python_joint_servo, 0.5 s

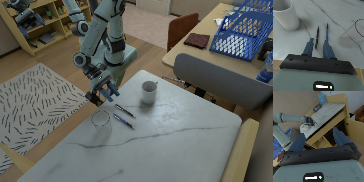R joints -7 -17 -9 122 60 66 95, 264 -74 263, 25 94 -24, 86 -33 -39, 94. L joints 65 -1 58 128 98 -68 132, 248 439 71, 1 79 -62, 100 -1 0, 35. Torso joints 276. Camera 554 823 653, -52 -41 -75, -61 79 -2
right.servo_j([-0.127, -0.302, -0.150, 2.131, 1.042, 1.160, 1.652])
right.gripper.move(0.094)
left.servo_j([1.136, -0.026, 1.009, 2.231, 1.704, -1.190, 2.304])
left.gripper.move(0.035)
torso.move(0.276)

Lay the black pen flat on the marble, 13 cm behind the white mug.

right.servo_j([-0.127, -0.302, -0.150, 2.131, 1.042, 1.161, 1.652])
left.servo_j([1.187, 0.086, 0.929, 2.216, 1.530, -1.141, 2.352])
